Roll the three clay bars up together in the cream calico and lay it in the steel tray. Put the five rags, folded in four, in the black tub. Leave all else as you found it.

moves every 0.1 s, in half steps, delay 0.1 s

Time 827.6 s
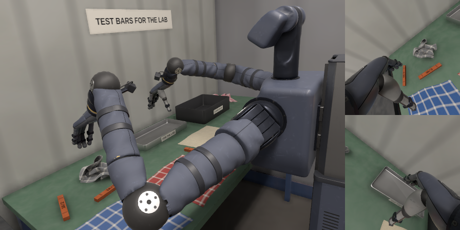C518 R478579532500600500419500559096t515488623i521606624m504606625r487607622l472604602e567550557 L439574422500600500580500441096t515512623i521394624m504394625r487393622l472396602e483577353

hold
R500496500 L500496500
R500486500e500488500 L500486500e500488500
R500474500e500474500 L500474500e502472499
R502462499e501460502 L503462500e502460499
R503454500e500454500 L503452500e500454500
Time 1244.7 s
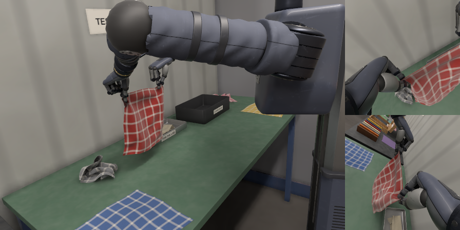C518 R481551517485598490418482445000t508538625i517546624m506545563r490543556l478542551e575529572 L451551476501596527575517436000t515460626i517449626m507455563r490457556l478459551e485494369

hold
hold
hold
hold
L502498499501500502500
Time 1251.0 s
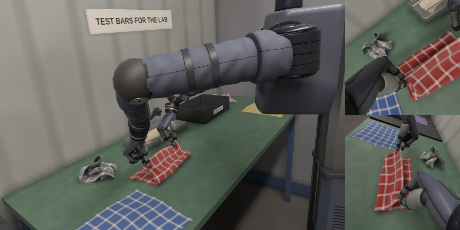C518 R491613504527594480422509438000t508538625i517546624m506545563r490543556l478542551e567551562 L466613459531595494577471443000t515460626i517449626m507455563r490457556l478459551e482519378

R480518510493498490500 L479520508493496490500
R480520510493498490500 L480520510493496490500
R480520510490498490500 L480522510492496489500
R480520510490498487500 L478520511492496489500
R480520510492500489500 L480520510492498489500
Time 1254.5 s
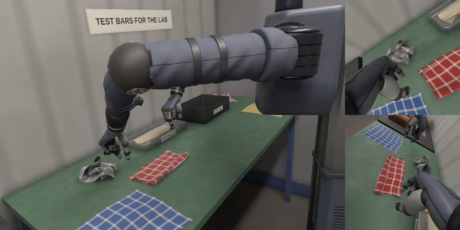C518 R497597519514598490428503431016t515525624i515568625m506543574r491540566l479539559e579541570 L449597449522598501580483442016t515475624i515432625m506456574r490460566l478461559e484511366

R491534482502492506500
R491548474504490509500t500493500e484518489
R490556470506490511500
R489558466507490512500
R488562464506488511500
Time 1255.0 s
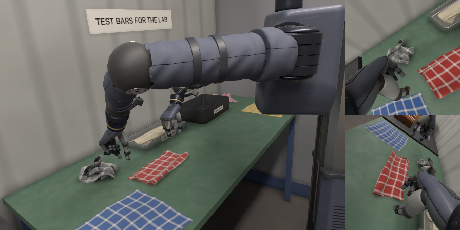C518 R494608513508599494434500425029t515517624i515577625m506543574r491540566l479539559e576545568 L449597449522598501580483442016t515475624i515432625m506456574r490460566l478461559e484511366

R489560468506488511500
R490556473504490512500
R494546479503492508500
R496538485502496506500
R498528491
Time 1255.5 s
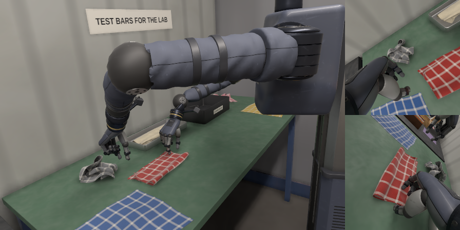C518 R491623506500600498441498419029t515516624i515577625m506543574r491540566l479539559e572553562 L449597449522598501580483442016t515475624i515432625m506457574r490460566l478461559e484511366

R499520498
R500514500
R500510500
Rt500506500i500495500
hold
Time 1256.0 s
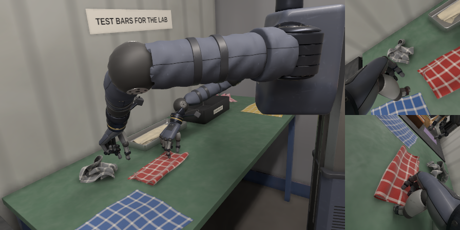C518 R491626506498600498441498419030t515516624i515577625m506543574r491540566l479539559e571556561 L449597449522598501580483442016t515475624i515432625m506456574r490460566l478461559e484511366

Ri500495500
Ri500495500
Ri500495500
Rt499501500i500495500
Ri500494500
Ri500494500
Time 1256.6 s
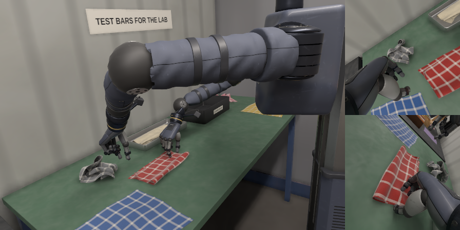C518 R491626506498600499441498419025t515516625i515570626m506543574r491540566l479539559e571556561 L449597449522598501580483442016t515475624i515432625m506456574r490460566l478461559e484511366

Rt500501500i501494500
Ri501493500
Ri501493500 L498500501
Ri501493500
R504512502i501492499
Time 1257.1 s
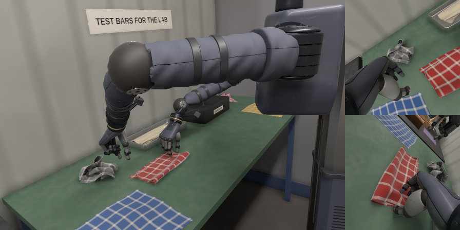C518 R490626505498600498441497419023t515516625i516563626m506543574r491540566l479539559e571556561 L449597449522598501580483442016t515475624i515432625m506456574r490460566l478461559e484511366

Ri501492499
Ri501493500
Ri501494500
Rt500505500i500496499
Rt500511499i501491497m500500499r500500499l500500499
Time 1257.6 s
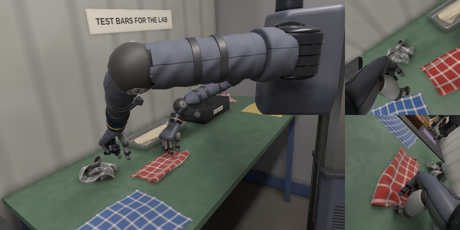C518 R490626505498600498441497419018t515516625i516555627m506543574r491540566l479539559e571556561 L449597449522598501580483442016t515475624i515432625m506456574r490460566l478461559e484511366

Rt501516497i502488495m500500497r500500497l501500497
Rt501516497i502489495
Rt501514498m500500497r499500497l501501497
R498508497i501496499m500500497r499500497l500500497
R498508497m500500497r500500497l500500498
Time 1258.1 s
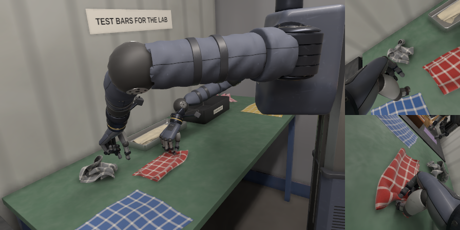C518 R491626506498600499441498419002t515527623i518544622m506543570r490540562l479539556e571556561 L449597449522598501580483442016t515475624i515432625m506456574r490460566l478461559e484511366

R498508494t501508498i501496499m500500497r500500497l500500498
R498508494t501510498i501494498m500500497r500501497l500501498
R496508495m500500497l500501498
R496508495t501510498m500500497r500501498l500501498
R497508492t501513498i500492496r500501498
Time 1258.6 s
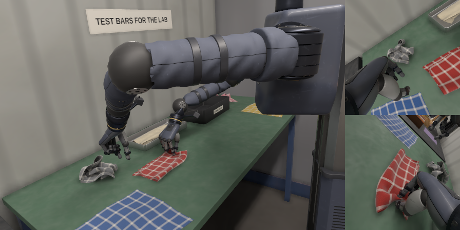C518 R490626504498600498441498419001t515527624i519543623m506544565r490541558l479540552e570556560 L449597449522598501580483442016t515475624i515432625m506456574r490460566l478461559e484511366

R497508492m500501498l500501499
R495508494r500501499l500501499
R495510494t501513497m500501499r500501499
R497510492
R497510492
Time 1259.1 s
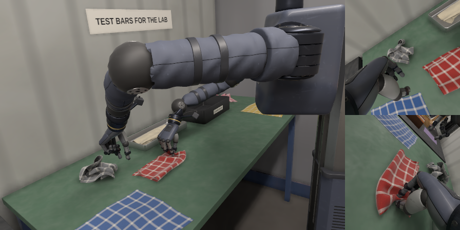C518 R488626503498600499441498420000t515529624i521543623m506545563r490542556l478542551e569557559 L449597449522598501580483442016t515475624i515432625m506456574r490460566l478461559e484511366

hold
R499510496
R499510496
hold
hold
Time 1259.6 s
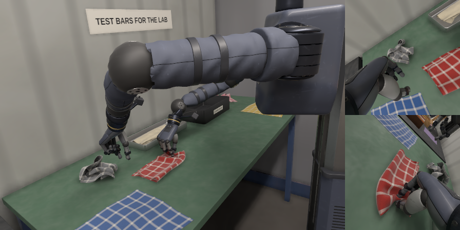C518 R488626502498600499441498420000t514529624i521543623m506545563r490543556l478542551e568557558 L449597449522598501580483442016t515475624i515432625m506456574r490460566l478461559e484511366

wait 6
R500500497
R499492496i498493497
R498480497t502511498
R496468498
R495460494t503512497
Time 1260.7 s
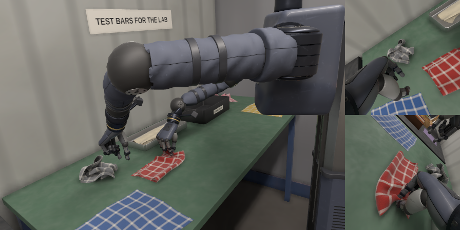C518 R487624501499600498441498419000t513529624i518544623m506545563r490543556l478542551e568557559 L449597449522598501580483442016t515475624i515432625m506456574r490460566l478461559e484511366

R495456486
R492450483498502501500e488480507
R490446480497504500500
R491452482497504500500
R492464483498504501500
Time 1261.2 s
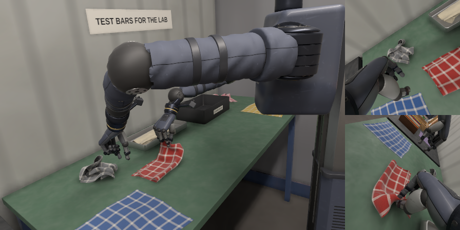C518 R485611497498600497439497421000t513529624i518544623m506545563r490543556l478542551e566552561 L449597449522598501580483442016t515475624i515432625m506457574r490460566l478461559e484511366

R496480491
hold
hold
hold
hold
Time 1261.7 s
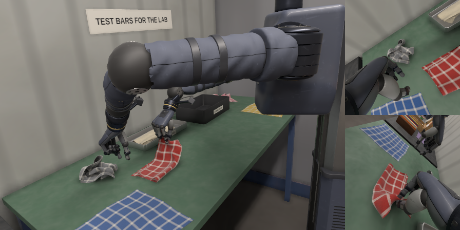C518 R485607496498600497438496422000t513529624i518544623m506545563r490543556l478542551e565551561 L449597449522598501580483442016t515475624i515432625m506456574r490460566l478461559e484511366

hold
hold
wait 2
R495484494500502500500
R489466486500504500500
R484454479500506500500
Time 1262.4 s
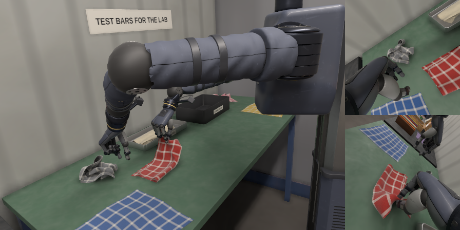C518 R484605495498600497437496422000t513529624i518544623m506545563r490543556l478542551e564551561 L449597449522598501580483442016t515475624i515432625m506456574r490460566l478461559e484511366

R483448478500508500500
R482442476498510501500
R482440479498510501500
R488442484498512501500
R491444492498512501500
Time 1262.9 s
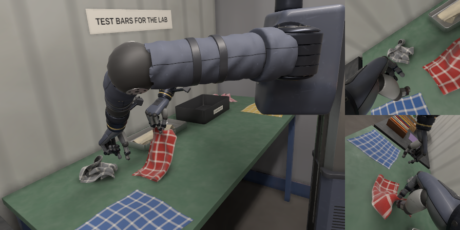C518 R479590489497600496431495428000t513529624i518544623m506545563r490543556l478542551e558548559 L449597449522598501580483442016t515475624i515432625m506457574r490460566l478461559e484511366

R494444499498514501500
R498444507500516503500
R499440516500520503500
R500440523498522501500
R500444527497524502500
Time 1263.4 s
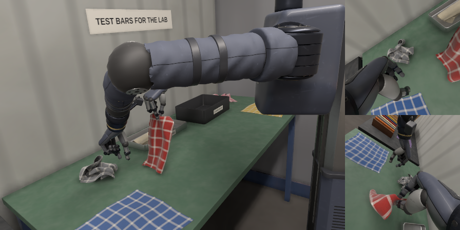C518 R478575490494600496421493440000t513530624i518544623m506545563r490543556l478542551e557543561 L449597449522598501580483442016t515475624i515432625m506457574r490460566l478461559e484511366

R501448532498526504500
R502454533498526504500
R504460532498526501500e515476516
R508466537498526501500
R513472540500528503500
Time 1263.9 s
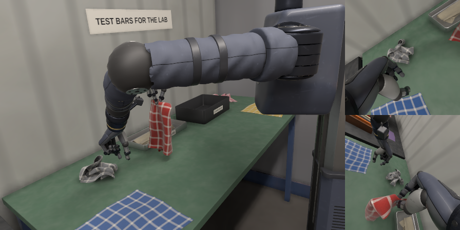C518 R479562499490599495409489461000t513530624i518544623m506545563r490543556l478542551e561538565 L449597449522598501580483442016t515475624i515432625m506457574r490460566l478461559e484511366

R519476548500530503500
R522478556500530503500
R526478561500532503500
R527482562501532502500
R527484562501532502500
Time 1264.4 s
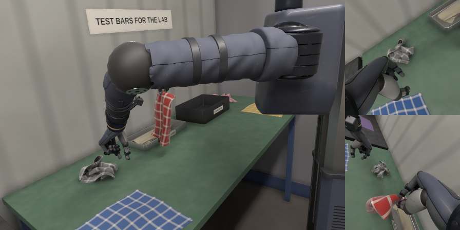C518 R484555514486599498402486488000t512530624i518544623m506545563r490543556l478542551e571533570 L449597449522598501580483442016t515475624i515432625m506457574r490460566l478461559e484511366

R527484560501530502500
R526484555501528502500
R523488550500524500500
R518490541500520500500
R514492532500516500500
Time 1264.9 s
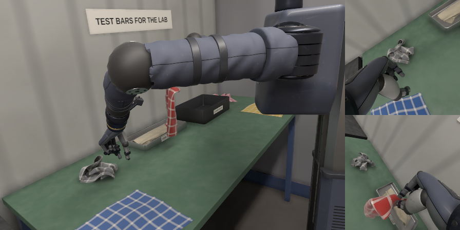C518 R491552529485599502402485514000t512530624i518544623m506545563r490543556l478542551e583528574 L449597449522598501580483442016t515475624i515432625m506456574r490460566l478461559e484511366

R508496517
hold
hold
hold
hold
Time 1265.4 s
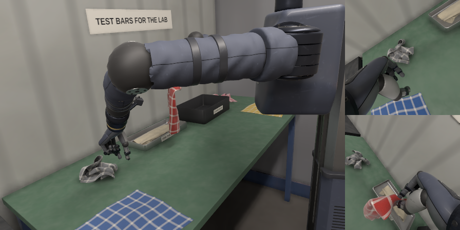C518 R492551532485599502403485519000t512530624i518544623m506545563r490543556l478542551e586527575 L449597449522598501580483442016t515475624i515432625m506456574r490460566l478461559e484511366

hold
hold
hold
hold
hold
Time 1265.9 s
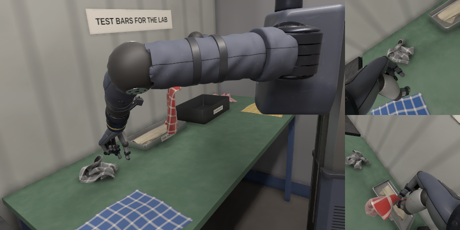C518 R492551532485599503403485519000t512530624i518544623m506545563r490543556l478542551e586527575 L449597449522598501580483442016t515475624i515432625m506456574r490460566l478461559e484511366

hold
hold
hold
hold
hold
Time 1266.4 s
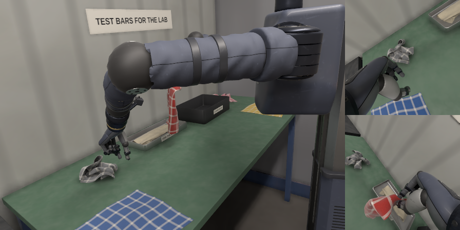C518 R492551532485599503403485519000t512530624i518544623m506545563r490543556l478542551e585527575 L449597449522598501580483442016t515475624i515432625m506457574r490460566l478461559e484511366

hold
hold
hold
hold
hold
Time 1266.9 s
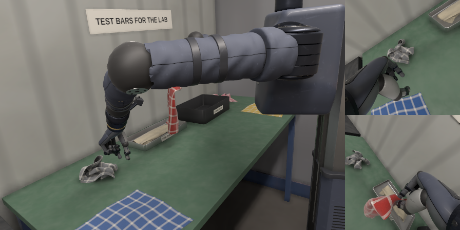C518 R492551532485599503403485519000t512530624i518544623m506545563r490543556l478542551e585527575 L449597449522598501580483442016t515475624i515432625m506457574r490460566l478461559e484511366

hold
hold
hold
hold
hold
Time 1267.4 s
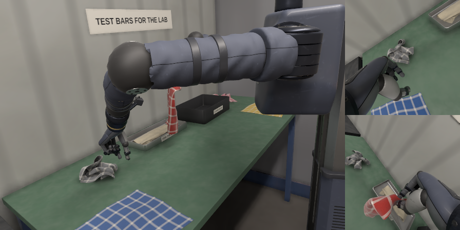C518 R492551532485599503403485519000t512530624i518544623m506545563r490543556l478542551e585527575 L449597449522598501580483442016t515475624i515432625m506456574r490460566l478461559e484511366

hold
hold
hold
hold
hold
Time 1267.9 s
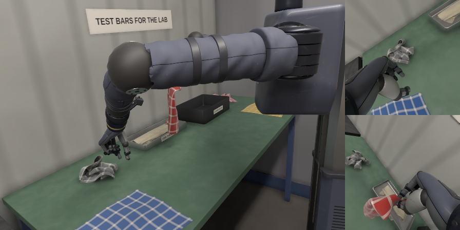C518 R492551532485599503403485519000t512530624i518544623m506545563r490543556l478542551e585527575 L449597449522598501580483442016t515475624i515432625m506456574r490460566l478461559e484511366

hold
hold
hold
hold
hold
hold
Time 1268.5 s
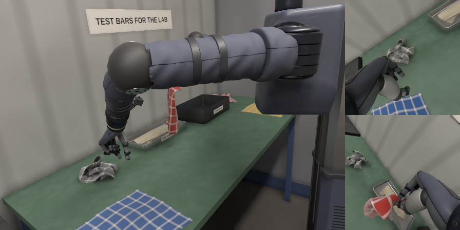C518 R492551532485599503403485519000t512530624i518544623m506545563r490543556l478542551e585527575 L449597449522598501580483442016t515475624i515432625m506457574r490460566l478461559e484511366

hold
hold
hold
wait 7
R506496515501508502500
R514490529500516503500
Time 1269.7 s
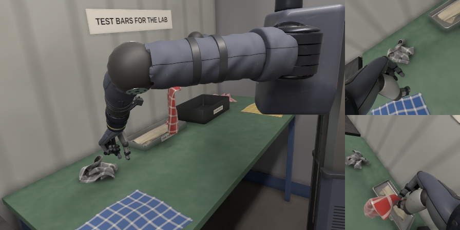C518 R492551532485599503403485519000t512530624i518544623m506545563r490543556l478542551e585527575 L449597449522598501580483442016t515475624i515432625m506457574r490460566l478461559e484511366

R520486537500520503500
R522486543501522502500
R524484549501526502500
R524482552501528502500
R526482555501530502500
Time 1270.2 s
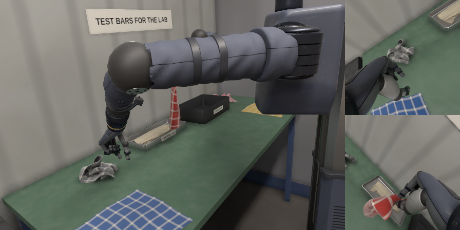C518 R497548543484598506409483537000t512530624i518544623m506545563r490543556l478542551e593523576 L449597449522598501580483442016t515475624i515432625m506456574r490460566l478461559e484511366

R528482557502532503500
R530482560502532503500
R531480562501532502500
R530482563503534500500
R530484563504534502500
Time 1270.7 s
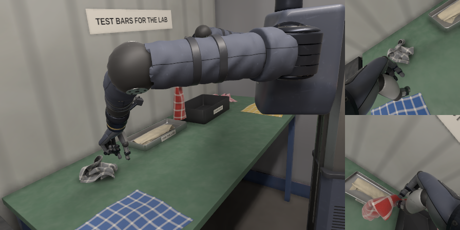C518 R505543559484598512424480561000t512530624i518544623m506545563r490543556l478542551e602518576 L449597449522598501580483442016t515475624i515432625m506457574r490460566l478461559e484511366

R530486563504534502500
R528488561504534502500
R527490560503532500500
R527492560503530500500
R526496558504530502500
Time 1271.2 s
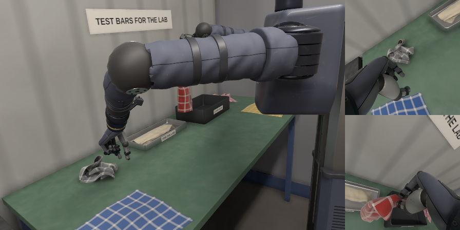C518 R513539576487597519447477581000t512530624i518544623m506545563r490543556l478542551e607515575 L449597449522598501580483442016t515475624i515432625m506457574r490460566l478461559e484511366

R526498558504528502500
R527498560506528501500i501493497
R527496560506530501500
R526498561506530501500
R526498561506530501500
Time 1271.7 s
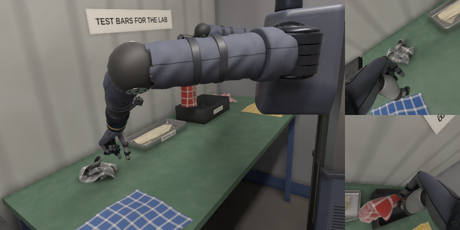C518 R520538592492596525471473592000t511530624i518544623m506545563r490543556l478542551e610513575 L449597449522598501580483442016t515475624i515432625m506457574r490460566l478461559e484511366

R526498561506530501500
R526498561506528501500
R526500561506528501500
R524500559504528499500
R522498556504528499500
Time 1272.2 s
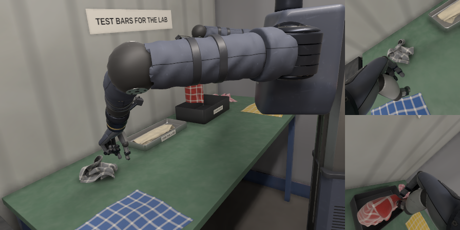C518 R528538609499595531497469595000t511530624i518544623m506545563r490543556l478542551e609514575 L449597449522598501580483442016t515475624i515432625m506457574r490460566l478461559e484511366

R521498554504528499500
R520498550504528499500
R519500548502526499500e478508504
R518502547502526499500e472506503
R516504545503528500500
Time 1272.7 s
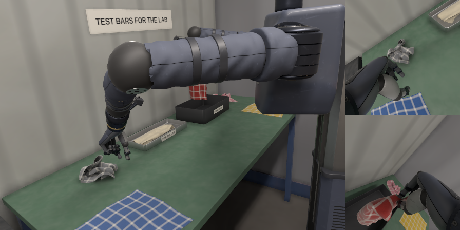C518 R534538624508594532521467592000t511530624i518544623m506545563r490543556l478542551e604517576 L449597449522598501580483442016t515475624i515432625m506456574r490460566l478461559e484511366

R515510544501528502500
R517516542500528500500
R516518538502526499500
R512520533502524499500
R510522527500520500500
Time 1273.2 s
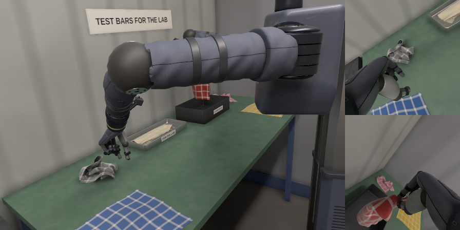C518 R539541636516594530544466583000t511530624i518544623m506545563r490543556l478542551e596520576 L449597449522598501580483442016t515475624i515432625m506456574r490460566l478461559e484511366

R508524521500514500500
R505528516500508500500
R505532514500506500500
R506538511498504501500
R503544508497502502500
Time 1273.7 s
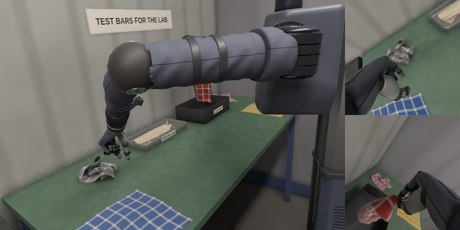C518 R541548642519594527554467577000t511530624i518544623m506545563r490543556l478542551e591523576 L449597449522598501580483442016t515475624i515432625m506456574r490460566l478461559e484511366

R502544506497502502500
R502542506497502502500
R504534505497502502500
R502524503
R501512502498500501500
